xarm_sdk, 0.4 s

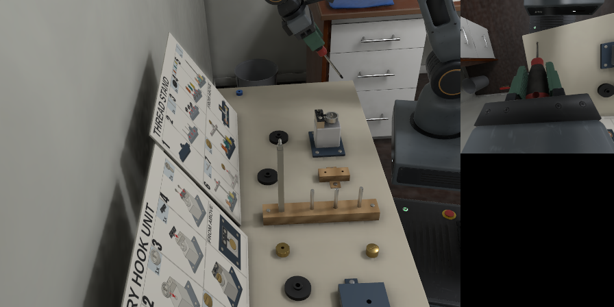R 414 8 174, -52 -17 -84, -22 97 -6, 32. Base. Camera 289 1244 807, 24 -74 -63, -97 -24 -8
arm.set_servo_cartesian([414.0, 7.8, 173.7, -175.7, -32.7, -169.6])
arm.set_gripper_position(286)
base.move(0.0, 0.0, 0.0)

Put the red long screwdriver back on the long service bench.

arm.set_servo_cartesian([430.4, -15.2, 122.0, -180.0, -41.1, -165.7])
arm.set_gripper_position(198)
